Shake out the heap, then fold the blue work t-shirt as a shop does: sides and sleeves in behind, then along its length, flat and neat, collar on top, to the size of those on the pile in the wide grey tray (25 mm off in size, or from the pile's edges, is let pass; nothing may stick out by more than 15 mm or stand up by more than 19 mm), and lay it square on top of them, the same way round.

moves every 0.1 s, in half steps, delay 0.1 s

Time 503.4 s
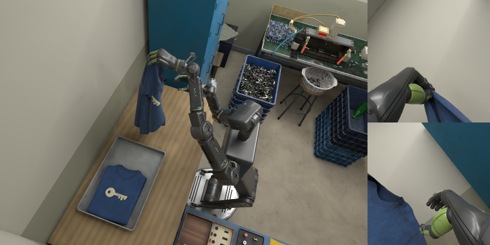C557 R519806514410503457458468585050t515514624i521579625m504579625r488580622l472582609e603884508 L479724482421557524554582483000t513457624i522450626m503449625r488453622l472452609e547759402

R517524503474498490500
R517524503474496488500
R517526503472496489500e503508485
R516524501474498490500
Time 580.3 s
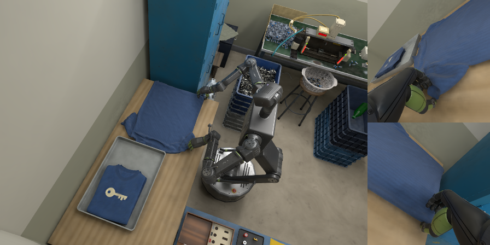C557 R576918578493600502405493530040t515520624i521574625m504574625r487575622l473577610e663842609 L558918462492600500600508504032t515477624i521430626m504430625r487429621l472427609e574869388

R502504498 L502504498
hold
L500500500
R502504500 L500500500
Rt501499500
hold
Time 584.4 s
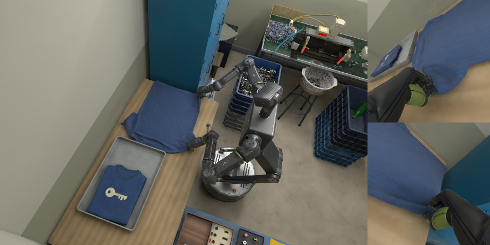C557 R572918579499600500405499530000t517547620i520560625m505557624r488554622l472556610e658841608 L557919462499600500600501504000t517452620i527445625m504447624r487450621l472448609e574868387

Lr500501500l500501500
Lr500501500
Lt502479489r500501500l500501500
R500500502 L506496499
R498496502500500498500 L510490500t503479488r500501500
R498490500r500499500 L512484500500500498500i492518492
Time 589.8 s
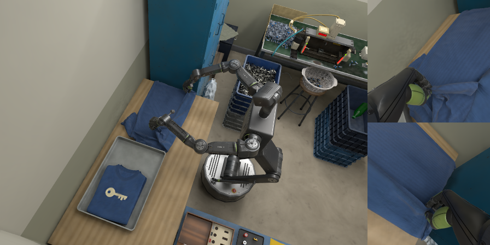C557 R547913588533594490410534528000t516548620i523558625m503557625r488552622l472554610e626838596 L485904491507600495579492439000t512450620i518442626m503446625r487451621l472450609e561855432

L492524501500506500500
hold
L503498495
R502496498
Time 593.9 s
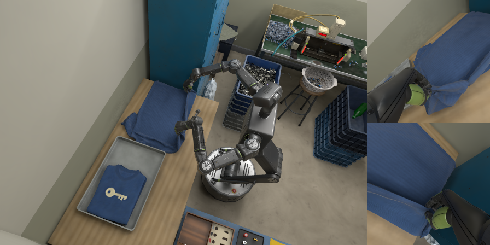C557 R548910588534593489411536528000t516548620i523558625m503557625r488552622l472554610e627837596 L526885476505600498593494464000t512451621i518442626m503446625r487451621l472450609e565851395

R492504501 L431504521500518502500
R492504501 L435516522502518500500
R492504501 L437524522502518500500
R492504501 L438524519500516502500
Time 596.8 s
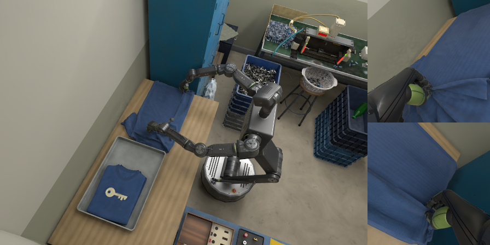C557 R540916590534593489411536528000t516548620i523558625m503557625r488552622l472554610e620842590 L479913490492600506573510433000t512451621i518442626m503446625r487451621l472450609e562863427

R498500498 L487506498510500510500
L493504497507500507500
hold
hold
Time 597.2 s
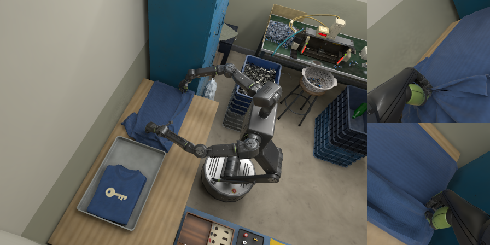C557 R539916590534593489411536528000t516548620i523558625m503557625r488552622l472554610e619842590 L476915490487598512573518434000t512451621i518442626m503446625r487451621l472450609e563865427

hold
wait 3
R502496498 L508498501
L515498503e499498492
R503494495 L519500503
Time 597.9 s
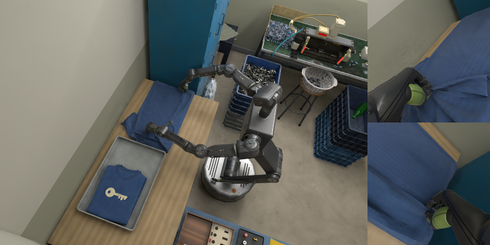C557 R539916590534593489411536528000t516548620i523558625m503557625r488552622l472554610e619842590 L477915490487598512573518434000t512451621i518442626m503446625r487451621l472450609e563865425

L516500501
R502496498 L513500502
hold
hold
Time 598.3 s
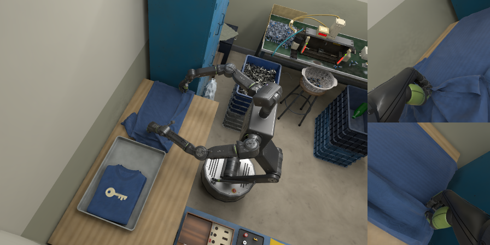C557 R539916590534593489411536528000t516548620i523558625m503557625r488552622l472554610e619842590 L479915491487598512573518434000t512451621i518442626m503446625r487451621l472450609e563866423

hold
Rt503518491i497483493m501493497r500501500l500501500 Lt506481490i502521492m501508496r500499500l500499500
Rt501505498i497492497m501499499r500506500l500505500 Lt504495497i502511495m501501498r500493501l499494500
Rt500488503i498503499m501506500r500511500l500510500 Lt502513502i500498498m500493499r500487500l500485501
Rt499480504i498507500m500508500r500508499l500511500 Lt500521504i497490500m500489500r500484501l500487500
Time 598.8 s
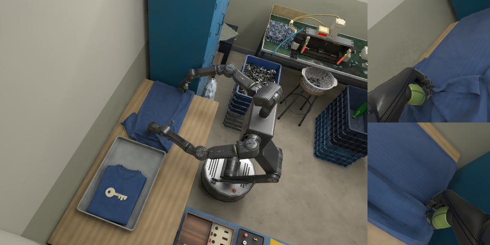C557 R539916590534593489411536528000t515548620i523559626m504558625r488555622l472557610e619842590 L479916491487598512573518434000t515450620i524444626m504445625r487448622l471447609e563866423

Rt500478504i499507500m500508500r500508500l500509500 Lt501524505i498491500r500490500
Rt500487502r500505500 Lm500494501r500495500l501494499
Rt500496500m500501500 Lt500505500i499498499m500498500
Rt500501500 Lt500499500
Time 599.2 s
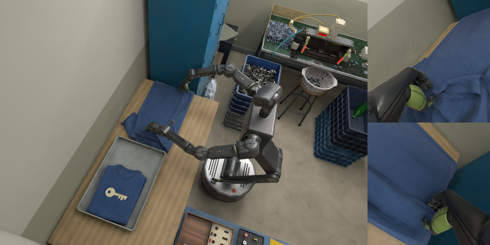C557 R539916590534593489411536528024t515527624i521566625m504566625r487565622l472567610e619842590 L479916491487598512573518434024t515473625i521434626m504434625r487435622l472434609e563866423

Li500501500r500499500
Lt500499500
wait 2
R500486498t500499500m500501500r500501500l500501500 L502488498t500501500i500499500r500499500l500499500
R496476499 L500478498
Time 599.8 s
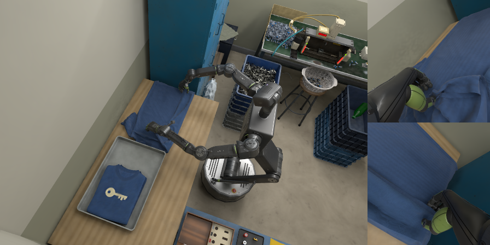C557 R539915590534593489411536528023t515528624i521566625m504565625r487566622l472568610e619842590 L479915491487598512573518434022t515472624i521435625m504434625r487434622l472432609e563866423

R494472499 L498472500
R494470499500500502500t500494500i500506500m500506500r500506500l500506500 L500470498t500504500i500497500m500496500r500497500l500497500
R493456495504500509500r500506500 L503456493i500497500
R494442491506500519500i500505500 L507442484m500497500
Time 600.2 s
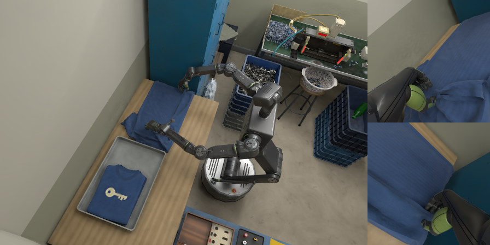C557 R537908590531594490410533528032t515523624i521570625m504570625r487571622l472573610e619838590 L479908491487598512573518434028t515475624i521432625m504431625r487431622l472429609e562863422

R494432491509500525500e530460521 L509432482t500501500
R494438491508500523500 L509440482
R495460493504500513500 L504462489
hold
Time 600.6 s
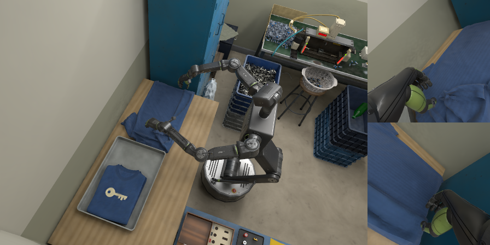C557 R535896588517598495406517530035t515522624i521572625m504572625r487573622l472574610e625831594 L480897488486598512573518434030t515476624i521431625m504430625r487430622l472428609e561858417

hold
L502498500
R501496496500498502500t500497500i500502500m500503500r500502500l501503500 L505496495500498500500t500503500i500497500m500497500r500497500l500497500
R489492486501494506500 L512492477500488498500
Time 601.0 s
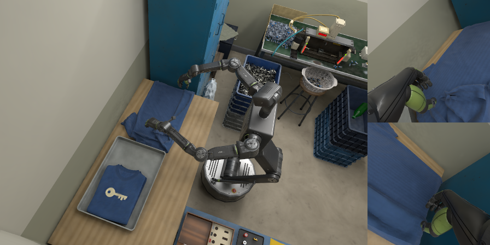C557 R534897588516599495406517529036t515521624i521572625m504572625r487573622l472575610e625831594 L480897488487598512573518434031t515476624i521430625m504430625r487430622l472428609e561858417

R475486476502492512500t500498500i500502500 L520488462500476498500
R468486469502490514500 L522486451497470496500
R468486469502488514500 L522486451497470496500e506488456
R468488471502488514500 L522486451499468496500
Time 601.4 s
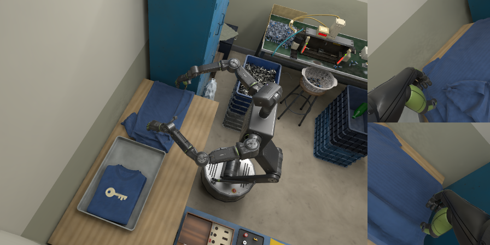C557 R528894583507600497403508522040t515519624i521574625m504575625r487575622l473577610e623832592 L484894478487599508585515450036t515479624i521428625m504428625r487427622l472426609e563857406

R469488473502488514500 L522486453499468496500
R468486471502488514500 L522486453499470496500
R468486471502488514500 L522486453499470494500
R468488471503490516500 L524486453499470494500
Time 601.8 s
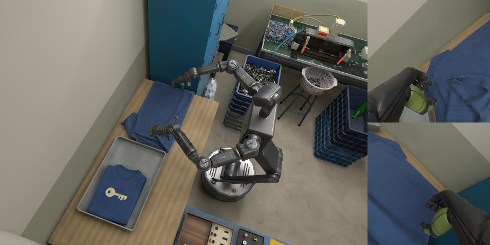C557 R521892577499600499401499514040t515519624i521574625m504575625r487575622l473577610e621832591 L488892469488599505594513468036t515479624i521428625m504428625r487427622l472426609e564856400

R470488471503490516500 L522486453497470496500
R470486471502488514500 L522486453497470496500
R471486475502488512500 L521486458499472496500
R483492483501494508500 L513490473499482496500
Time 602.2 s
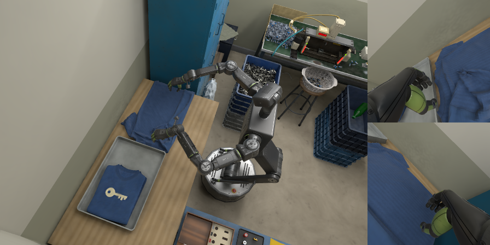C557 R513889571488599500401488505040t515519624i521574625m504575625r487575622l473577610e617834588 L493889458490600501599510493036t515479624i521428625m504428625r487427622l472426609e567855394

hold
hold
R502498502
hold
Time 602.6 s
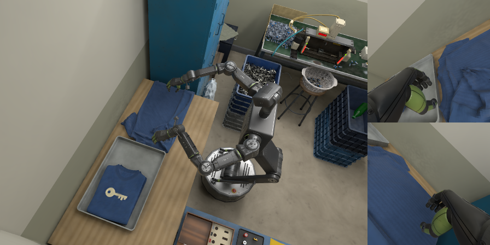C557 R512889570486599501401486504040t515519624i521574625m504575625r487575622l473577610e617834587 L493889457492600500600508496036t515479624i521428625m504428625r487427622l472426609e567855393

hold
hold
L500498502
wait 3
B504502498
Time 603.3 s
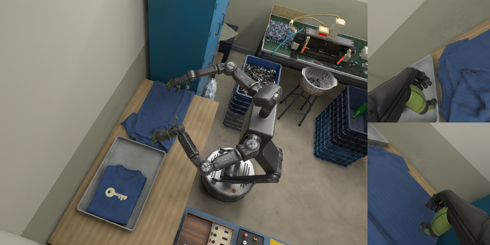C557 R512889570486599501401486504040t515519624i521574625m504575625r487575622l473577610e617834587 L493889457492600500600508495036t515479624i521428625m504428625r487427622l472426609e567855394

B513507491
B526512482
L494504499 B537517476
B540519474
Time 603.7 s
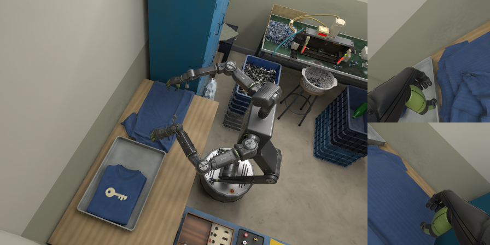C557 R508889574486599501401486508040t515519624i521574625m504575625r487575622l473577610e611834588 L486888462491600501599509492036t515479624i521428625m504428625r487427622l472426609e552855397

B537517476
B526512483
B513506492
hold
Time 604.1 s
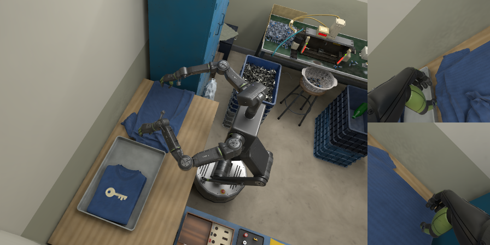C557 R497890582487599502402487514040t515519624i521574625m504575625r487575622l473577610e605833589 L467890472493600501599508486036t515479624i521428625m504427625r487427622l472426609e535855401

B499499500
B500500499
B502501498
B504502497
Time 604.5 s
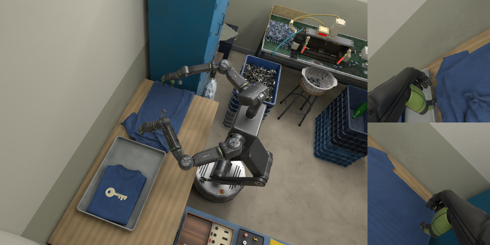C557 R499889582486599502402486514040t515519624i521574625m504575625r487575622l473577610e604834589 L470888472491600501599509485036t515479624i521428625m504427625r487427622l472426609e535855402

B506503497
B506503497
B506503496
B506503495
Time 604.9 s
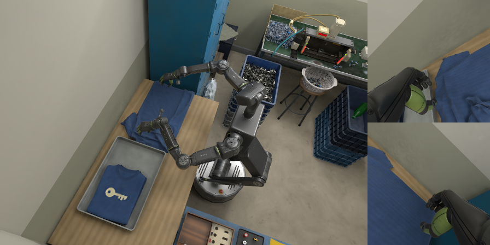C557 R497889583487599502402486515040t515519624i521574625m504575625r487575622l473577610e603834589 L466889474492600501598508485036t515479624i521428625m504427625r487427622l472426609e532855403

B507504495
B508504495
B508504495
B508504495
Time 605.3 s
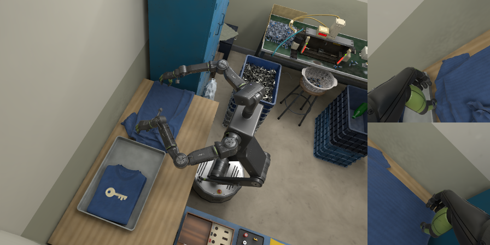C557 R495889585486599502402486517040t515519624i521574625m504575625r487575622l473577610e601834590 L463889476492600501598508483036t515479624i521428625m504427625r487427622l472426609e527855404

B509504494
B510504494
B509505494
B509505494
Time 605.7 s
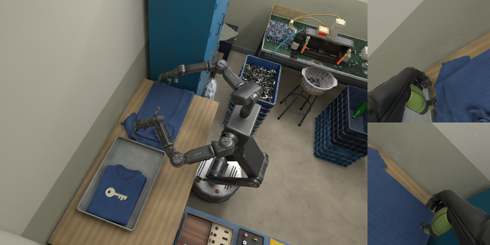C557 R493889588486599502403486518040t515519624i521574625m504575625r487575622l473577610e599834590 L458889479492600502598508481036t515479624i521428625m504428625r487427622l472426609e521855406

B510505493
B510504493
B510504493
B509505494
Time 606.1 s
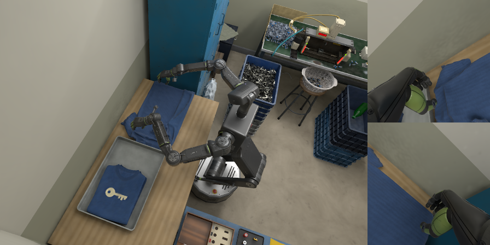C557 R490889591487599503403486520040t515519624i521574625m504575625r487575622l473577610e597834591 L454889482492600502597508479036t515479624i521428625m504427625r487427622l472426609e515855408

B509505494
B509504494
B509504494
B508504495
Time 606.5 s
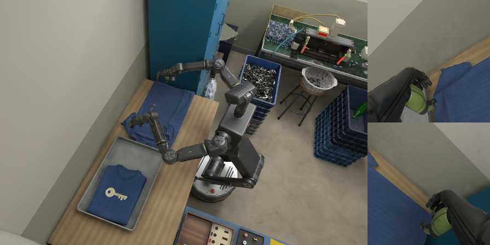C557 R488889593487599503403486522040t515519624i521574625m504575625r487575622l473577610e594834591 L450889486492600502597508477036t515479624i521428625m504428625r487427622l472426609e510855410

B508504495
B507503495
B506503495
B506503496
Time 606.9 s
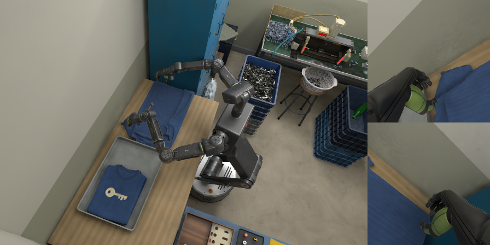C557 R487889595487599503404486524040t515519624i521574625m504575625r487575622l473577610e593834592 L446889488492600502597508476036t515479624i521428625m504427625r487427622l472426609e505855412

B505503497
B505502497
B504502498
B503502498
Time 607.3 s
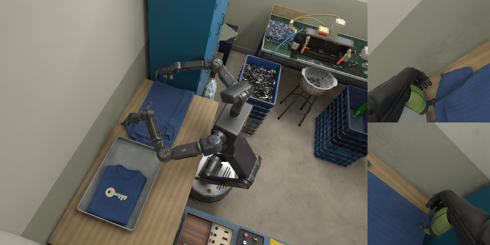C557 R485889596487599503404486525040t515519624i521574625m504575625r487575622l473577610e592834592 L444889490492600502596508475036t515479624i521428625m504427625r487427622l472426609e503855413

hold
B501500499
hold
hold
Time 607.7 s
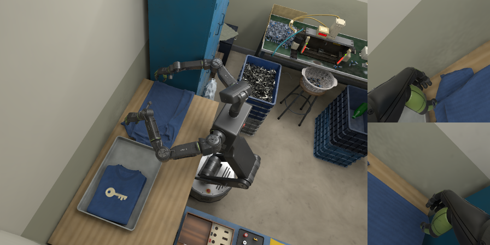C557 R485889597487599503404486525040t515519624i521574625m504575625r487575622l473577610e591834592 L443889491492600502596508475036t515479624i521428625m504427625r487427622l472426609e502855413

hold
hold
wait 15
Re493480493
Re488462488
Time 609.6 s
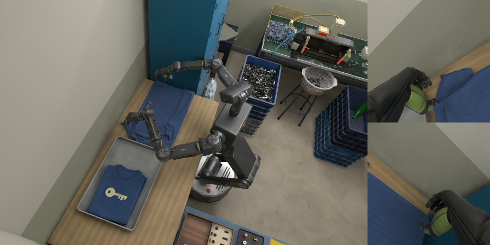C557 R485889597487599503404486525040t515519624i521574625m504575625r487575622l473577610e591832592 L443889491492600502596508475036t515479624i521428625m504428625r487427622l472426609e502855413

R502496498e487458484
Re487460482
Re486462480
Re482466479
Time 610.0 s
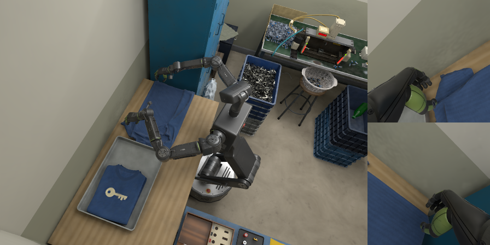C557 R485889597487599503404486525040t515519624i521574625m504575625r487575622l473577610e588823588 L443889491492600502596508475036t515479624i521428625m504427625r487427622l472426609e502855413

Re482468477
Re481470475
Re481474475
Re484480478
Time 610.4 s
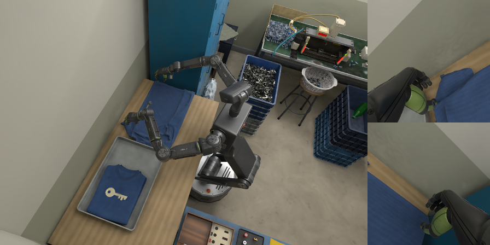C557 R485889597487599504404486525040t515519624i521574625m504575625r487575622l473577610e585815583 L443889491492600502596508475036t515479624i521428625m504428625r487427622l472426609e502855413

R502496498
hold
hold
hold
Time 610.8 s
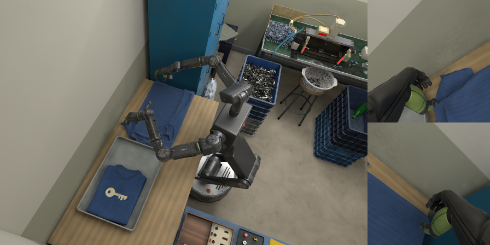C557 R485889597487599504404486525040t515519624i521574625m504575625r487575622l473577610e584814582 L443889491492600502596508475036t515479624i521428625m504428625r487427622l472426609e502855413

hold
B506502500
B517505499
B528508499
B531509499
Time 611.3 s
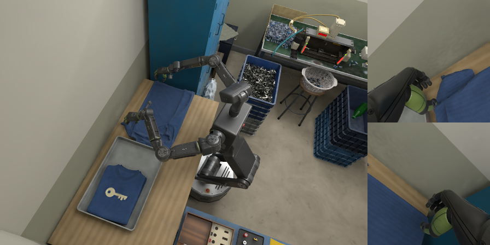C557 R482888598486599504404485525040t515519624i521574625m504575625r487575622l473577610e578814583 L440888492491600502596509475036t515479624i521428625m504428625r487427622l472426609e495855416

B526507499
B513504499
hold
hold
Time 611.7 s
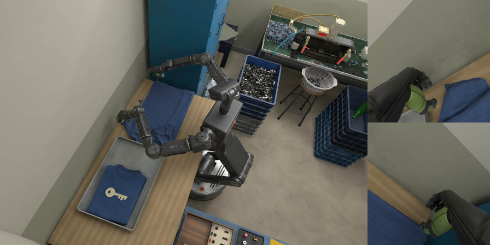C557 R470891601488599503404487525040t515519624i521574625m504575625r487575622l473577610e571813585 L428890495493600502596508474036t515479624i521428625m504427625r487427622l472426609e488855416

hold
hold
hold
hold
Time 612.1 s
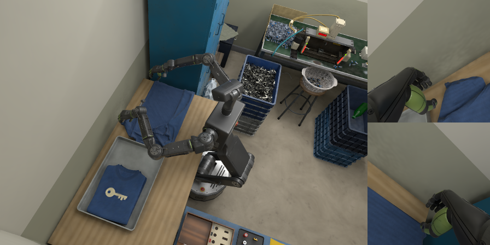C557 R473889601487599504404486525040t515519624i521574625m504575625r487575622l473577610e571814585 L430889494492600502596509474036t515479624i521428625m504427625r487427622l472426609e488855417

hold
hold
hold
R502520512499504496500e494534509 L505520530500502500500
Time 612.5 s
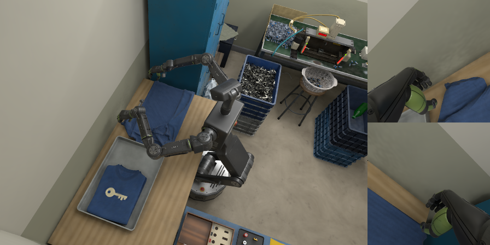C557 R472889601487599504404486525040t515519624i521574625m504575625r487575622l473577610e571814585 L430889495492600502596508474036t515479624i521428625m504427625r487427622l472426609e488855417

R499544527497508492500e489562516 L507544560500504498500
R498558535497510492500e489574516 L507556574497504496500
R500552536497508492500e490572512 L509552572498504498500
R502550532499508492500e487576506 L512550569500504498500
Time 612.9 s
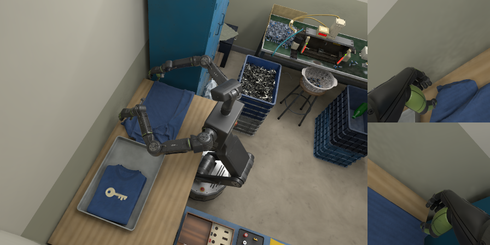C557 R471899606492600502405492531040t515519624i521574625m504575625r487575622l473577610e569827588 L431899507494600501596506472036t515479624i521428625m504427625r487427622l472426609e488859429

R501546528499508492500e481574497 L509548563500504498500
R503546516499506494500e482560493 L503546540500502498500
R501540506499502496500e486546490 L495544515500500498500
R502538500499500496500 L490542502499500496500
